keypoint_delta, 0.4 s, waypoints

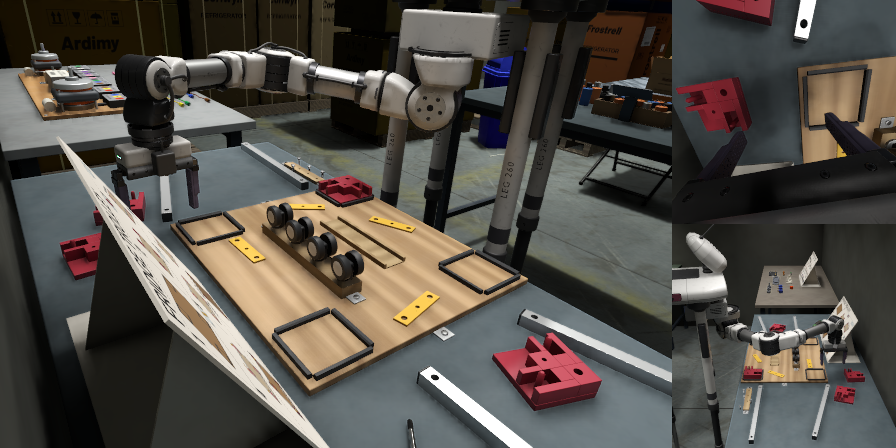R -292 350 729, 0 100 0, 73 0 68, 108. Base. Camera 420, 2 45 89, 100 -5 0

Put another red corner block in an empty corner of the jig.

R393513456494499507503500496 B500500500
